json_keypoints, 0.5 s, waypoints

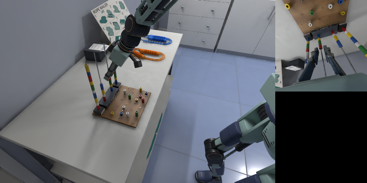R 684 -209 915, 49 -11 -86, 24 97 1, 23. Camera 482 362 1379, 9 -71 -70, -99 -11 -1
{"arm": {"points": [625.2, -195.6, 1018.3, 679.0, -229.8, 914.4, 689.3, -188.3, 914.9]}}

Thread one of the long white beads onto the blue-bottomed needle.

{"arm": {"points": [609.3, -191.2, 1016.1, 663.1, -225.4, 912.2, 673.4, -183.8, 912.7]}}
